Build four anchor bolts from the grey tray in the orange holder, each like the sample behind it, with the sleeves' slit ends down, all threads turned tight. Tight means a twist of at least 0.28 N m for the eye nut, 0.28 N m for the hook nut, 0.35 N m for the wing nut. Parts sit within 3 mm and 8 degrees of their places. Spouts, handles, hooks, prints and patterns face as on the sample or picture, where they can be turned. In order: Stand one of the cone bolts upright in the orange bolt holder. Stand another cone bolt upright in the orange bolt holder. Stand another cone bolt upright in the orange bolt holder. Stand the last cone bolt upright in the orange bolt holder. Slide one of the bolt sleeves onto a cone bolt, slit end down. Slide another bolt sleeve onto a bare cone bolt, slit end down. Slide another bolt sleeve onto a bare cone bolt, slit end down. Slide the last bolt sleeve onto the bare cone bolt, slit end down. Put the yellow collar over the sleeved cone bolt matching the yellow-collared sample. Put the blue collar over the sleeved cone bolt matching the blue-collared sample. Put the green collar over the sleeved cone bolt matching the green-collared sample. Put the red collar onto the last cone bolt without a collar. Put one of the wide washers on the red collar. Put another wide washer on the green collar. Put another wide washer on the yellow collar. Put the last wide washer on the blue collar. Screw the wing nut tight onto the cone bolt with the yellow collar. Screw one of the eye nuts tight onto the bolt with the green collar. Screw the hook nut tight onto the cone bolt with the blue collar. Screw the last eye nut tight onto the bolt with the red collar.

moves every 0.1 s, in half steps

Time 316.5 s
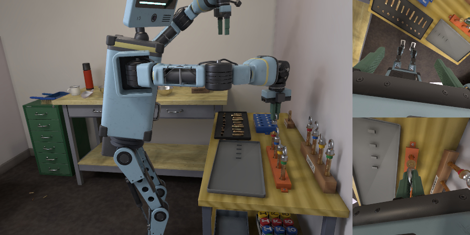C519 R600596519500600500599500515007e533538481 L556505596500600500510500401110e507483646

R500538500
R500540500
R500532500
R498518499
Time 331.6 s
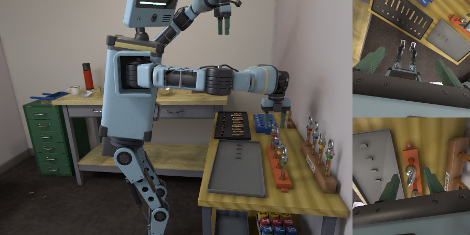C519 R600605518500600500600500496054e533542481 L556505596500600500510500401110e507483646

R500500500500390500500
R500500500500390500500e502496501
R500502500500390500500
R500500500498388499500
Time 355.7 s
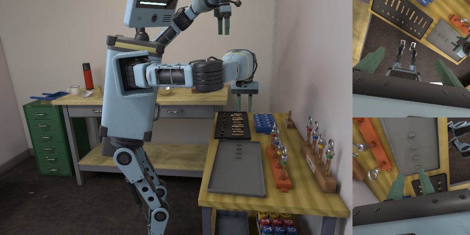C519 R568586525500600500404500527032e522534463 L556505596500600500510500401110e507483646

done
